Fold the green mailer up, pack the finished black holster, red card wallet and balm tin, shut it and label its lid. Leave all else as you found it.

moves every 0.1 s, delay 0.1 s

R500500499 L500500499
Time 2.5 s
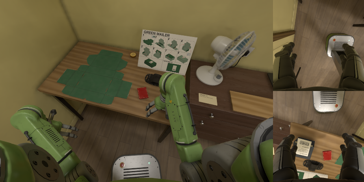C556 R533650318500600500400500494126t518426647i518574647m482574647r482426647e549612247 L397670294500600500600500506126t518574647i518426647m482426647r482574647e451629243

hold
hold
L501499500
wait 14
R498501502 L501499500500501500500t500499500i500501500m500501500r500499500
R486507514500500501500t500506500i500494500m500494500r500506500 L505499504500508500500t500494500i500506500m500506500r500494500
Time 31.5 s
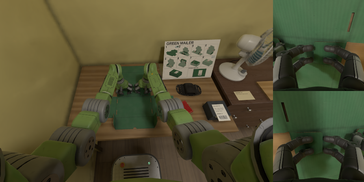C556 R511696380481598500402481496024t518480630i518520631m482520631r482479630e537619306 L480696379518598501402519497024t518520630i518480631m482480631r482521630e458616304

R524460498t500500501r500501500 L476460496t500500499
R531467497t500500499r500501499 L469468495r500499499
R537475499t500501498 L463475496
R541485501r500500499e509497503 L459485498e482491501
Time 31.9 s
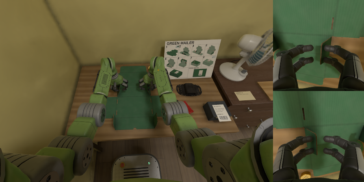C556 R521681379481598500402481496025t518479633i518520631m482520631r482480631e542620302 L470681378519598502402519497025t518521631i518480631m482480631r482521631e454616299

R540491502 L460491499
R526495501 L474495499
R510498499e504494502 Le496499502
hold
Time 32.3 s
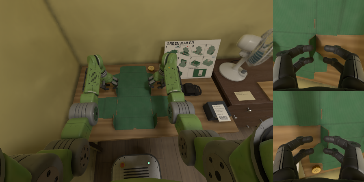C556 R536677380480598500402480496024t518480631i518520631m482520631r482480631e548620302 L455677377520598501402520497025t518520631i518480631m482480631r482520631e447614299

hold
R519506489500500498500t500497500i500503500m500503500r500497500 L482506487500500501500t500503500i500497500m500497500r500503500
R539512480500500497500t500491500i500508500m500508500r500492500 L462513477500500502500t500509501i500491500m500491500r500509500
R548515474500501497500t500490501i500510500m500510500r500490500 L454516471500500503500t500510501i500490500m500490500r500510500
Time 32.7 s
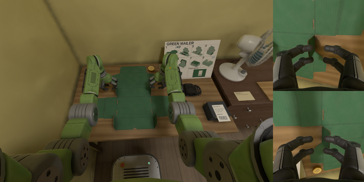C556 R539679378482598500402482496025t518479631i518521631m482521631r482479631e549620301 L452678376519598501402519497026t518521631i518479631m482479631r482521631e446616297

R547513475500500497500 L455514472500500503500
R547515475500500496500t500497500 L455515472499500503500
R544517477 L458518474499500503500m500499500
R531525484500500499500t500500499 L470526482500499501500t500500499
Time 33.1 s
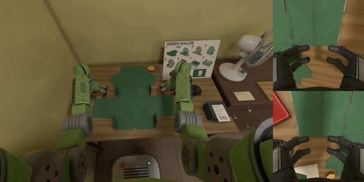C556 R559685369486599500401486497044t518470632i518530631m482530631r482470631e556626292 L432685364515599501401515497045t518531632i518470631m482470631r482530631e440622288

R517532492500500502500 L484532490500499498500
R506528497500500503500 L494527496500500497500
R500518498 L500518498
R496507499500500501500 L504508499
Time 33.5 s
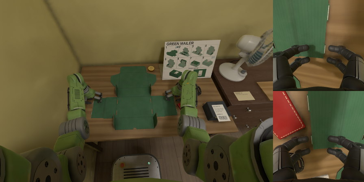C556 R568697364484599500401484497045t518469631i518531631m482530631r482469631e559629290 L424697359517599500402517497045t518531631i518469631m482470631r482531631e436625286

R494501498 L507502499
R492500498 L508500498
R492500499 L508500499
R492500499 L508500500
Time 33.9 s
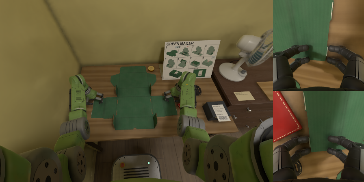C556 R566699364483599500401483497045t518469630i518531631m482531631r482469630e559629290 L426699360517599501401517497046t518531630i518469631m482470631r482531630e437626286

R491499499 L509499500500500499500t500497500
R491493499t500504500 L508493499t500495500
R491485499t500505500i500499500m500499500 L508485499i500503499m500503499r500496499
R491480498t500509498i500495498m500495498r500507498 L509480500t500491498i500506498m500506498r500491497
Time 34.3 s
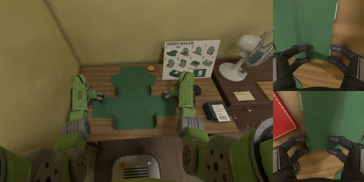C556 R565697364484599500401484497052t518462632i518531631m482531631r482466632e558629289 L428697360517599501401517497052t518537632i518469631m482470631r482534632e438626285

R489479498i500494498m500494498r500509497 L512480499
R487481497r500507498 L514481498
R485483498t500510497i500504501m500504501r500498501 L515483498t500490497i500496501m500496501r500503501
R482486498t500512497 L518485499t500488497i500495502
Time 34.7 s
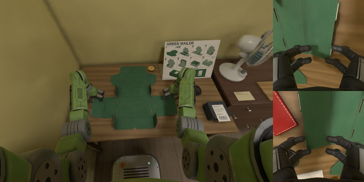C556 R562689364484599500401484496050t518460633i518526629m482526629r482473629e557628288 L430689360516599501401516497049t518540633i518475629m482475629r482526629e439625284

R480487498t500514496 L520487499t500486497
R478490497t500516497 L522490499t500484497
R476493497t500517497 L523493499t500484497
R475496497499501502500t500514499 L525497499t500487499
